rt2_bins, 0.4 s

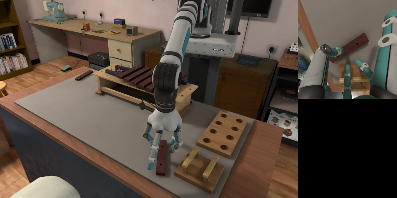R 794 37 72, 0 0 -100, -27 96 0, 45, tips 0 -30 147, 113 -36 129, 18 25 147, -18 25 147, -112 -36 129. Base. Camera 1327 190 571, -81 -31 -50, -36 93 0

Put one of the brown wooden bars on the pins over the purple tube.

0 128 127 124 128 128 128 183 128 128 128 128 128 128 128 128 128 128 128 128 128 128 128 128 128 128
